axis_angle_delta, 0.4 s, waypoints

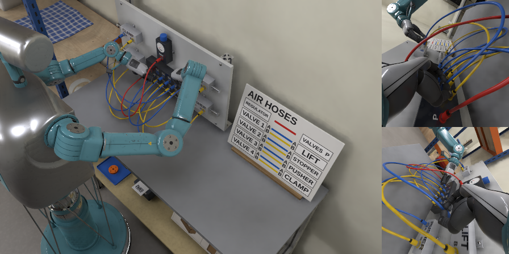R 577 -188 252, 25 0 -97, 10 99 3, 0, tips 17 37 106, 19 53 108, 7 45 63. L 590 37 144, 44 -23 -87, -7 95 -29, 0, tips 17 -37 107, 19 -53 108, 7 -45 63. Base. Camera -199 -973 1337, 46 44 -77, 69 -72 0

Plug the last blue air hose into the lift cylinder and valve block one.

right position: 0.0 0.0 0.0; thumb: 0.1 0.6 -0.3; index: 0.1 -0.5 -0.3; middle: 0.0 0.0 0.0
left position: 1.1 0.0 0.3; rotation: 0.61 -0.47 0.64 0.1; thumb: 0.1 -0.4 -0.2; index: 0.1 0.5 -0.3; middle: 0.0 0.0 0.1
base: 0.0 0.0 0.0
